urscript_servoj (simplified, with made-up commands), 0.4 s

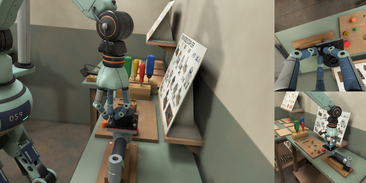R joints 7 28 93 1 52 -69, 514 -64 170, -1 0 -100, 47 88 -1, 20, tips 0 -18 146, 15 9 146, -16 9 147. Torso joints 278. Base. Camera 747 -571 466, -28 89 -37, 94 33 8
servoj([0.1208, 0.4888, 1.6175, 0.0156, 0.9091, -1.2066])
rq_move(220)
set_thumb([0.000, -0.018, 0.146])
set_index([0.015, 0.009, 0.146])
set_middle([-0.016, 0.009, 0.147])
set_torso([0.278])
set_base([0.000, 0.000, 0.0000])

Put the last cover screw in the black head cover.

servoj([-0.0016, 0.3719, 1.7112, -0.0003, 0.9370, -1.0477])
rq_move(219)
set_index([0.016, 0.010, 0.147])
